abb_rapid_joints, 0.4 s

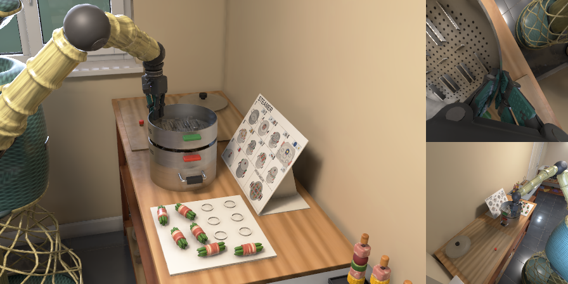R joints 139 15 58 111 -50 -64 24, 586 91 218, 3 0 -100, -77 64 -3, 6. Torso joints 579. Base. Camera 598 -1535 927, 11 88 -45, 99 -11 3
MoveAbsJ [138.6,14.7,58.4,111.5,-49.5,-63.7,23.6], vmax, fine, tool0;
g_MoveTo 5.6;
Set_torso [579.2];
Set_base [0.0,0.0,0.0];

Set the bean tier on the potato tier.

MoveAbsJ [138.6,13.8,57.3,112.2,-50.7,-62.3,24.6], vmax, fine, tool0;
g_MoveTo 0.0;
